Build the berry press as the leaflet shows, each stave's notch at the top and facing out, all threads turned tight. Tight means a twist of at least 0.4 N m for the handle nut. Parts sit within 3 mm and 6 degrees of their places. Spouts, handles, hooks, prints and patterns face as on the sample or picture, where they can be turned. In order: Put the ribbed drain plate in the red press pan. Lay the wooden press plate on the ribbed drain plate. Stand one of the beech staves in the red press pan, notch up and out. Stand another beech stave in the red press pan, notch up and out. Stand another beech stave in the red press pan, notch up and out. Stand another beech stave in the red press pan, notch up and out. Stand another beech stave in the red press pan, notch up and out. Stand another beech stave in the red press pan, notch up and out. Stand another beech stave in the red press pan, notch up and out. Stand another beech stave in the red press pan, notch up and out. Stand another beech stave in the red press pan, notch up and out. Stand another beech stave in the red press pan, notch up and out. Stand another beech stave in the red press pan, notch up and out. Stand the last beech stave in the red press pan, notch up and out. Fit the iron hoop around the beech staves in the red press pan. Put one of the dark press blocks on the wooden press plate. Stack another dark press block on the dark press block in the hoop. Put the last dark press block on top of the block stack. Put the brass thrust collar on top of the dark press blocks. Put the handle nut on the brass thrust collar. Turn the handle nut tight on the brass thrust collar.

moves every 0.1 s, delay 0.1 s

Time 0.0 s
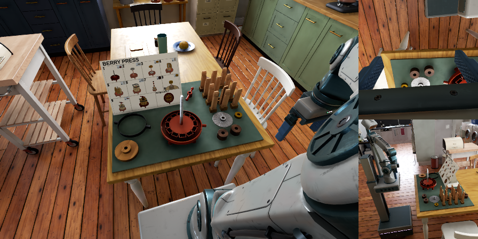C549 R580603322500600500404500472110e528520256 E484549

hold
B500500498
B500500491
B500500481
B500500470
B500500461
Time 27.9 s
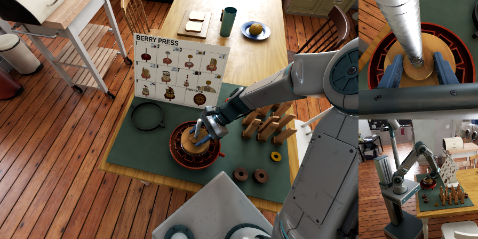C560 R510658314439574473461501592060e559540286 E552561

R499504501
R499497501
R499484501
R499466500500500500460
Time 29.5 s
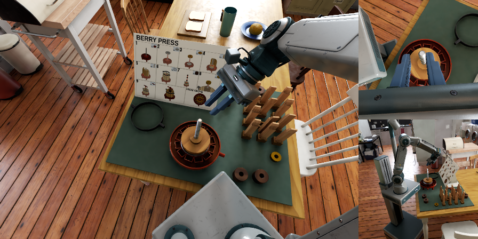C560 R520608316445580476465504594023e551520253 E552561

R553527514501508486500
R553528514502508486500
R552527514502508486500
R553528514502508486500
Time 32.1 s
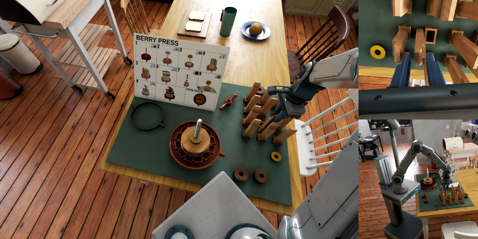C561 R593651335501600499506501600023e565534277 E552561

R500516500
R500511500
hold
hold
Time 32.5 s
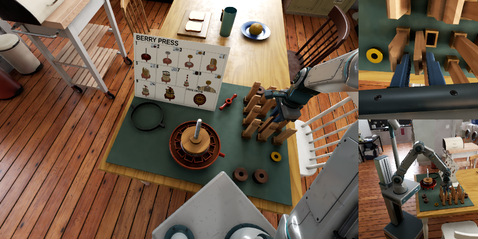C561 R593657335501600499506501600023e566536280 E552561

R500499499500500500477
hold
R501500500
hold
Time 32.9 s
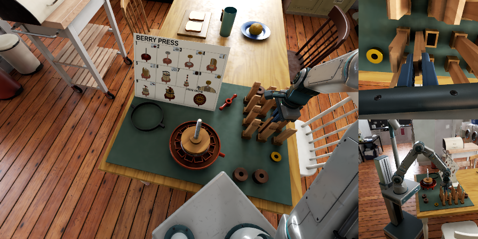C561 R593657335501600499506501600010e566536280 E552561

R500498500
R500488500
R500476500
R500465500501498500500
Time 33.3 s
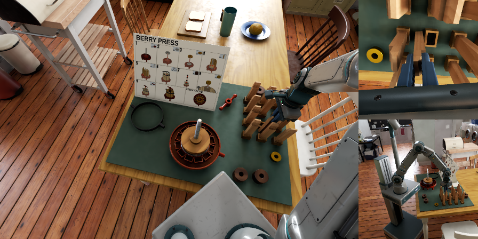C561 R593656335501600499506501600010e566536279 E552561

R500457500500496500500
R500450500500494500500
R500445500500493500500
R499443500500492500500
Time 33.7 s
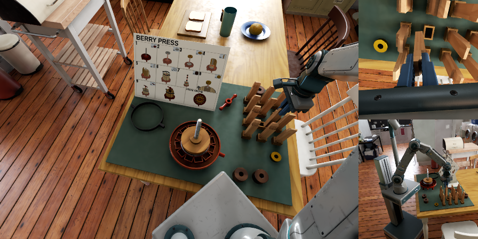C561 R593639335501600500501500600010e563529271 E552561

R495445499500492500500
R482453499500491500500
R468462498500491500500
R455477497499491500500
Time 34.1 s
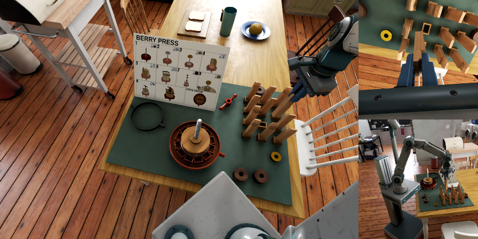C561 R590617335501600500490500599010e559524261 E552561

R448489496499492500500
R444496495499493501500
R443496495500493501500
R443496495500493501500
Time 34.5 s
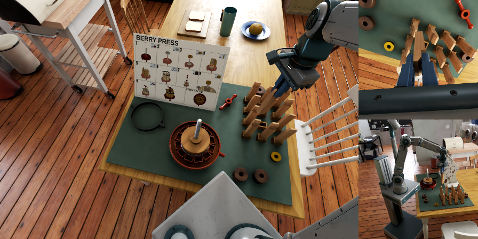C561 R571611333501600499478501598010e552520254 E552561

R443497495500493500500
R443497495500493500500
R443497495500492500500
R444496495500492501500
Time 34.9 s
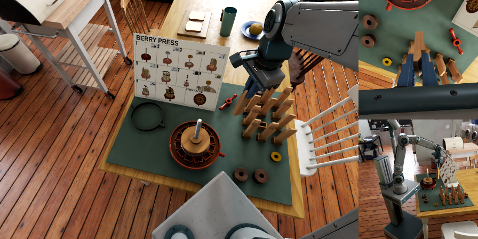C561 R547609332501600500468501595010e547519250 E552561

R444496496500493501500
R444496496500493500500
R444497495499492500500
R445501495499492500500
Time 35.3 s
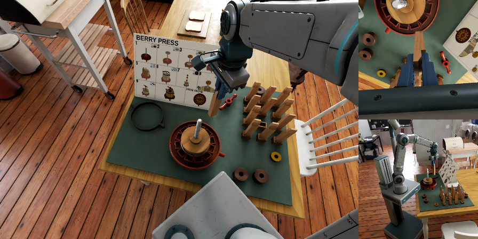C561 R524608330501600500458501591010e542519250 E552561

R448507496500492501500
R461524497500492501500
R475539498500492501500
R490551499500492500500
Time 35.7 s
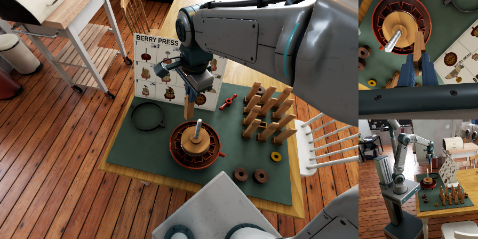C560 R504612329501600500448501585010e538521255 E552561

R497552500500493500500
R500544499500495500500
R501533500501496500500
R501517499
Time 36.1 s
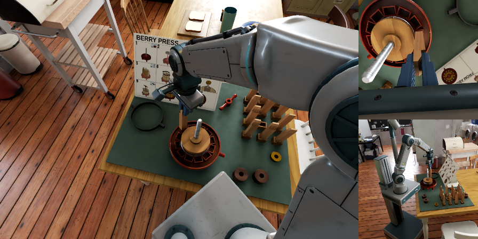C561 R501632328501600499440501580010e535525265 E552561

R500506499
hold
hold
R503501503
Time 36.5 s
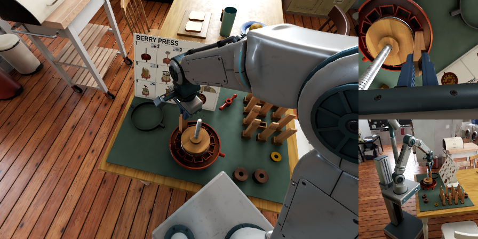C561 R501636328501600500438501579010e535526267 E552561

R505502504
R505503504
R502504502
R500507500
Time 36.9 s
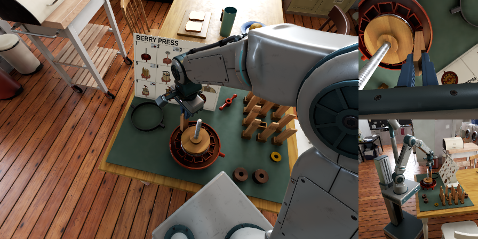C561 R502637329501600500438501579010e535526268 E552561

R500509499
R500514500
R501517500
R500516500
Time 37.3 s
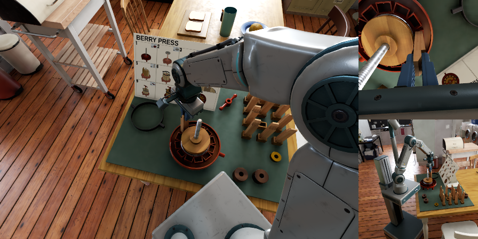C560 R502641330501600500438501579010e535527270 E552561

R500511500
R500505500
hold
hold
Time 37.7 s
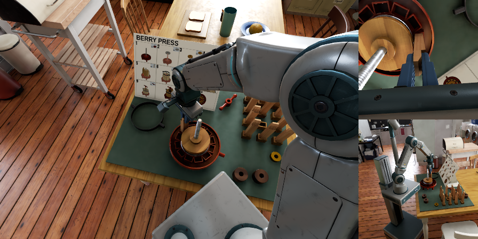C560 R502645330501600500438501579010e534529272 E552561

R500503500500500500514
hold
hold
hold
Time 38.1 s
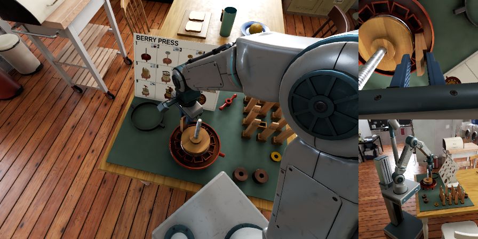C560 R502645330501600500438501579023e534529272 E552561

R500496500
R500484500
R505476502500501500500
R515477506500503500500
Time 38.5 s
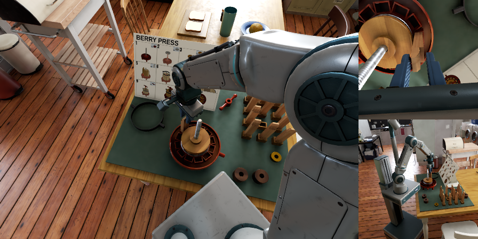C561 R502641330501600500438501579024e534528271 E552561

R527484511500507500500
R535488515500513500500
R542490517500517500500
R549491520500518500500
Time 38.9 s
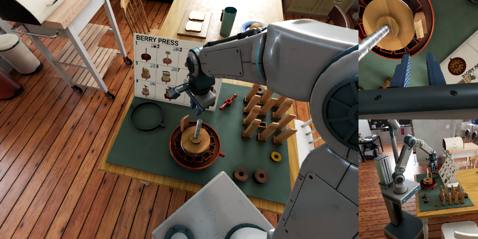C561 R514635334501600500449501586024e538526268 E552561

R554493523500518501500
R556496524500518501500
R556500524500517500500
R556504523500517499500
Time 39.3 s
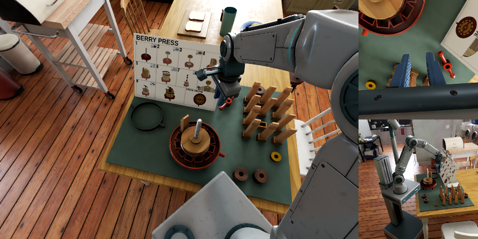C560 R535633343500600500473500596024e545527270 E552561

R556508522500517500500
R555512522500517500500
R554515522500517500500
R552517522501518500500
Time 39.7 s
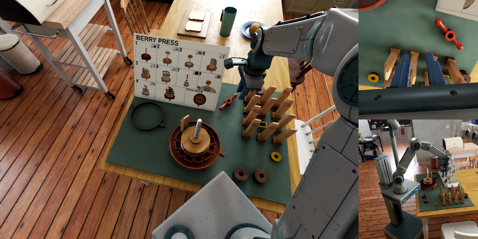C561 R558636352500600499497501600024e551531277 E552561

R548517520501518500500
R540516517500516500500
R531515513500511499500
R522514509500506499500
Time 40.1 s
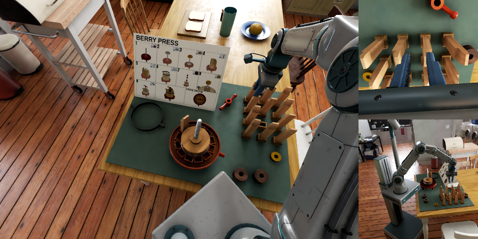C561 R576643360499600499520501598024e559539286 E552561

R513511505
hold
R501501500501500500500
hold
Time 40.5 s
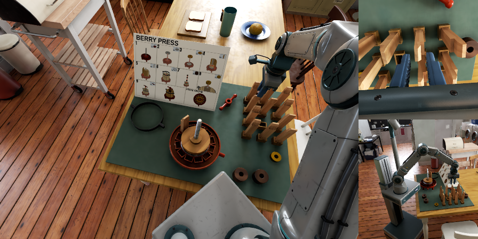C561 R581646362500600499523500597024e561543289 E552561

hold
R500511500500501500500
R501523500500503499500
R501528499
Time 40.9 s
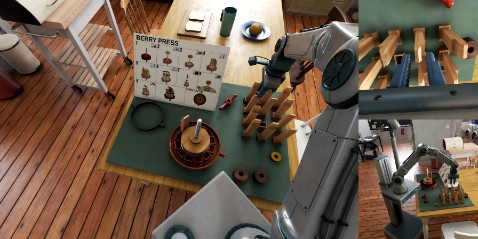C560 R581649362500600500524500597024e561544290 E552561

R500523500
R500513499
hold
hold
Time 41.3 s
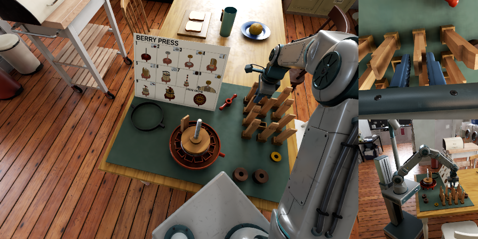C561 R581657362501600500526500597024e562547293 E552561

R500499500500500500476
hold
hold
hold
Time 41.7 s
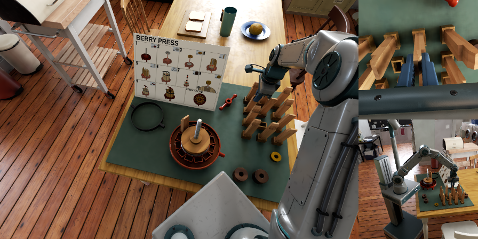C561 R581657362501600500526500597010e562547293 E552561

R500498499
R500488500
R500476500
R500467500500499500500
R500463499500497500500
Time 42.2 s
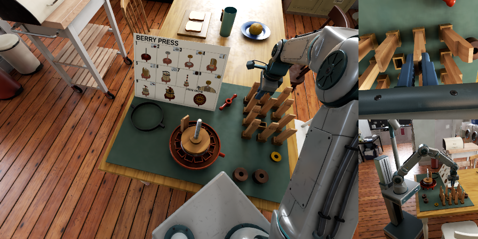C561 R581651362501600500526500597010e561545292 E552561

R500455500500491500500
R500447500500484500500
R498444499500481500500
R495446497500480500500
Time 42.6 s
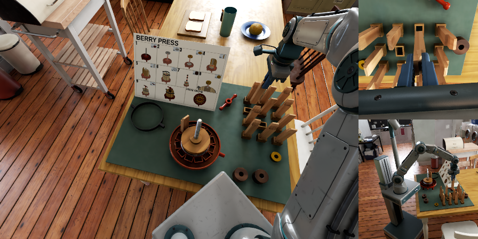C561 R581632362501600500511500599010e560539285 E552561

R485454493500480500500
R474464488500480500500
R462476482500480500500
R453484478500480500500
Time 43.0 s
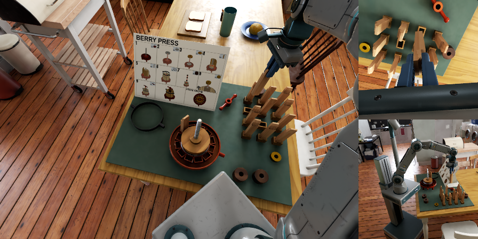C561 R574614358501600500483500598010e558532277 E552561

R448489475500481500500
R448490475499481500500
R448490475499481500500
R448489475500480500500
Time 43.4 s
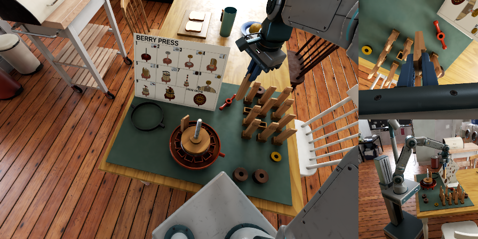C561 R553610349501600500456500590010e552525266 E552561

R448489474500480500500
R448490474500481501500
R448490475499481501500
R448490475499481500500
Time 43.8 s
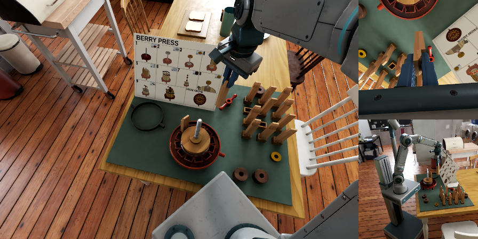C561 R532606338501600501433500575010e546521257 E552561

R448489475500480500500
R448490475500480500500
R451493476500481500500
R455498479500482500500
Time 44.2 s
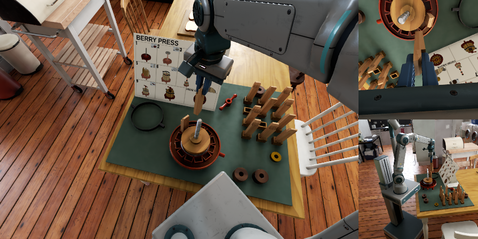C560 R511602328501600501415501553010e542519251 E552561

R465508484500486501500
R476520488499492501500
R488537494499497500500
R495550498500499500500
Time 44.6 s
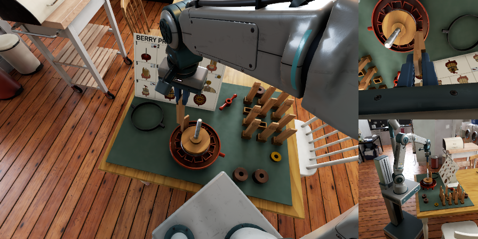C561 R498607322501600500407501538010e539519250 E552561

R499557499
R500556500
R500546500
R501534500
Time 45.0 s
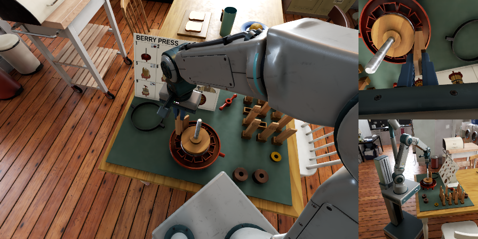C561 R497629322501600500407501537010e537522259 E552561

R501518499
hold
hold
R500499500
hold
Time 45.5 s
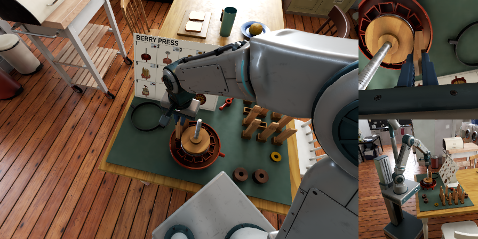C561 R497636322501600501407500537010e536524264 E552561

R500501501
R500504501
R500507501
R500510500
R500515500
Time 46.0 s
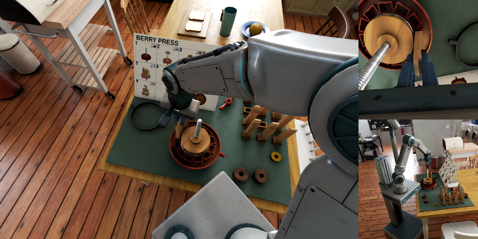C561 R497638322501600501407500537010e536525265 E552561

R500519500
R500517500
R500511500
hold
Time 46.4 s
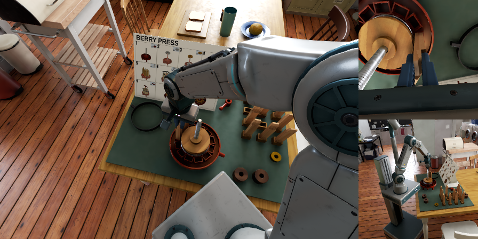C561 R497644322501600500407500537010e535527269 E552561

R500502500
hold
hold
R500502500500500500514
hold
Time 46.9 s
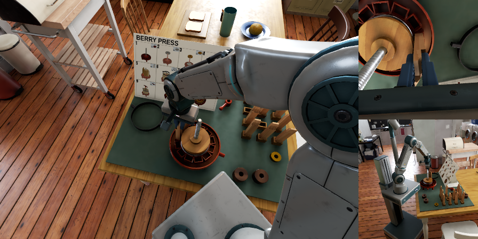C560 R497645323501600500407500537010e535528270 E552561

hold
hold
R500492499
R500479500
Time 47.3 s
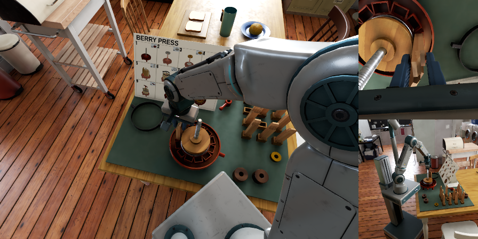C561 R497646322501600500407501537024e535528270 E552561

R502466501500495500500
R506459503500487500500
R513462508500482500500
R519469512500481500500
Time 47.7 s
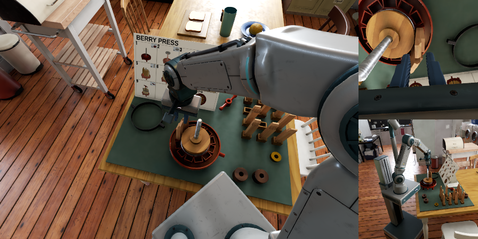C561 R498632323501600501404501527024e537524264 E552561

R523478515500481500500
R523486515500482500500
R524493516500482500500
R527497518500481500500
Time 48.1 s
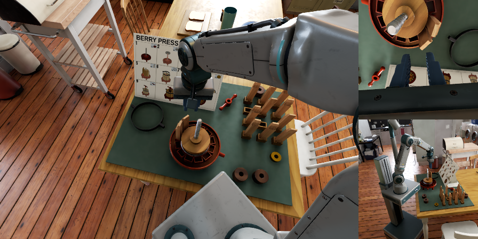C561 R507624329501600501400501501024e542523261 E552561

R531500520500480500500
R534504522500480500500
R537507524500480500500
R540510526501479500500
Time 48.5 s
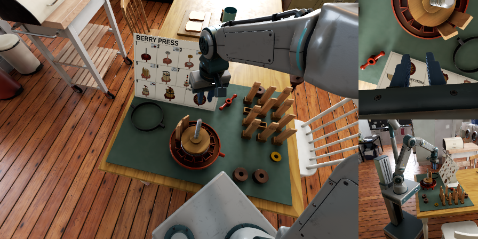C561 R520624337501600500404501473024e547524265 E552561

R543512528501479500500
R544513528501480500500
R544513528500480500500
R543513528500480500500
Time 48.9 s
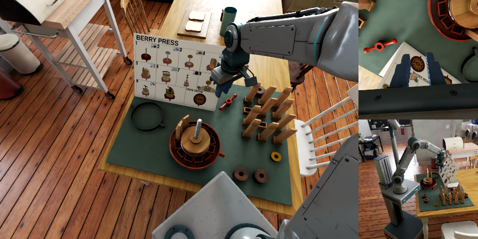C561 R537629348500600500416500446024e555529272 E552561

R543513528501480500500
R543514528501480500500
R543513527501479500500
R541513527501479500500
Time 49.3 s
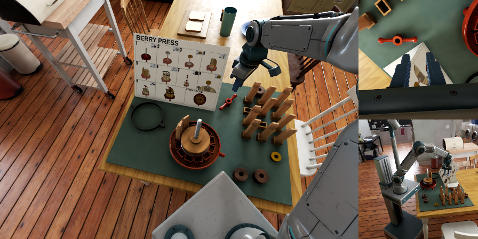C561 R555634360500600500434500424024e566537281 E552561

R538512525501480500500
R535511522501480500500
R532510520500480500500
R529509518500480500500
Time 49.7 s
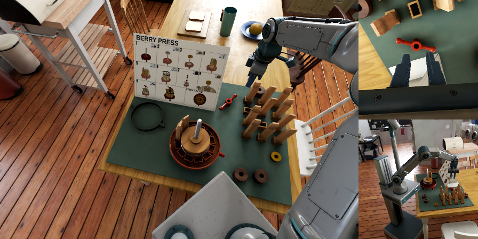C561 R570639370500600500459500409024e575547288 E552561

R527509517501484500500
R527510517501489500500
R525511516501494499500
R520512513500497499500
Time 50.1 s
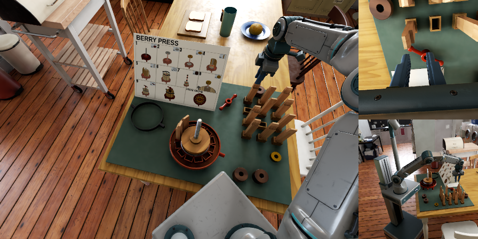C560 R581643377499600500479500402024e581556293 E552561

R511509507
R505505503
R501501501
hold
